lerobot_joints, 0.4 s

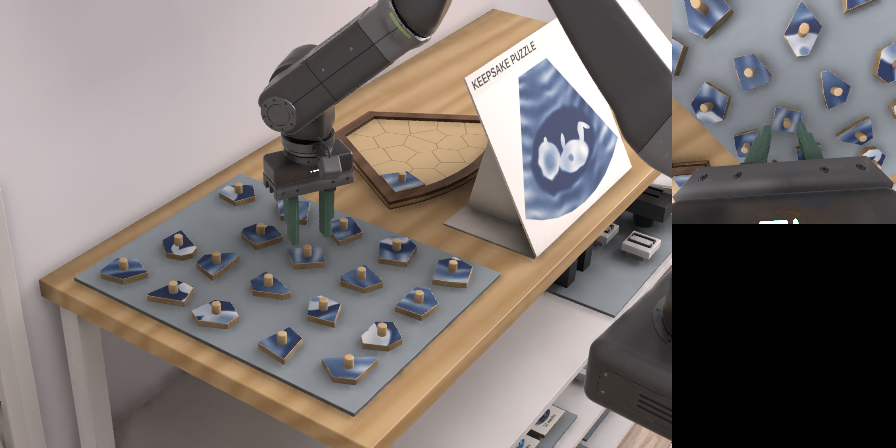R joints -22 53 80 -1 48 46, 591 139 52, 0 -1 -100, 41 91 -1, 36. Torso joints 456. Base. Camera -273 1090 874, 55 -64 -53, -76 -66 1
{"j1.pos": -21.7, "j2.pos": 52.8, "j3.pos": 79.7, "j4.pos": -0.6, "j5.pos": 47.7, "j6.pos": 46.4, "grip.pos": 33, "t1.pos": 456.3, "forward.pos": 0.0, "left.pos": 0.0, "turn_left.pos": 0.0}

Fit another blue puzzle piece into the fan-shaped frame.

{"j1.pos": -22.1, "j2.pos": 53.2, "j3.pos": 79.5, "j4.pos": -0.3, "j5.pos": 47.4, "j6.pos": 46.7, "grip.pos": 33, "t1.pos": 456.3, "forward.pos": 0.1, "left.pos": -0.1, "turn_left.pos": 0.0}
